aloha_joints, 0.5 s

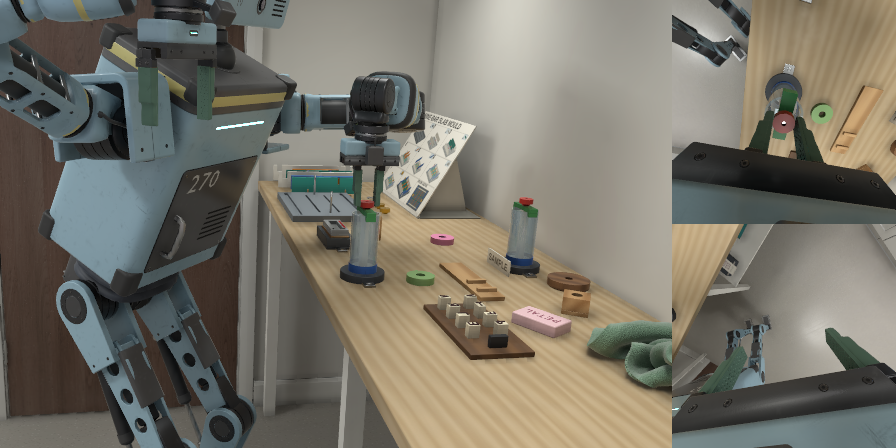R joints 30 113 30 116 -51 109 -142, 307 -396 360, 0 0 -100, 0 -100 0, 110. L joints 117 34 -79 122 -82 99 -144, 388 113 163, 0 0 -100, 80 61 0, 29. Torso joints 427. Base. Camera 906 -1196 461, -39 89 -24, 91 42 5
[2.035, 0.593, -1.381, 2.123, -1.436, 1.735, -2.518, 0.26, 0.532, 1.980, 0.531, 2.017, -0.892, 1.903, -2.485, 1.00, 0.427, 0.000, 0.000, 0.000]

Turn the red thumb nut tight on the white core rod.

[2.074, 0.596, -1.427, 2.117, -1.421, 1.702, -1.465, 0.35, 0.530, 1.981, 0.530, 2.017, -0.892, 1.902, -2.485, 1.00, 0.427, 0.000, 0.000, 0.000]
